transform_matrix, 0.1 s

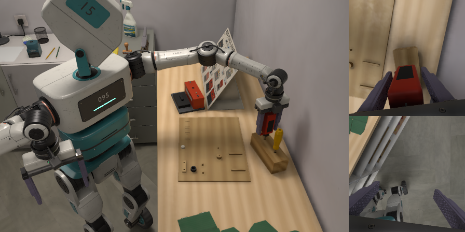R 330 -310 301, 0 0 -100, -36 -93 0, 128. L 565 504 132, 0 0 -100, 48 88 0, 68. Base. Camera 1006 -524 1094, -53 55 -64, 74 68 -3
right matrix: 0.933 -0.361 0.001 0.330 -0.361 -0.933 0.000 -0.310 0.001 0.000 -1.000 0.301; gripper: 0.128
left matrix: -0.880 0.475 -0.003 0.565 0.475 0.880 -0.001 0.504 0.002 -0.002 -1.000 0.132; gripper: 0.068
base: 0.000 0.000 0.000

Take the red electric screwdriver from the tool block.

right matrix: 0.932 -0.361 0.001 0.330 -0.361 -0.932 0.000 -0.310 0.001 0.000 -1.000 0.301
left matrix: -0.880 0.476 -0.001 0.565 0.476 0.880 0.001 0.504 0.002 0.000 -1.000 0.132; gripper: 0.028
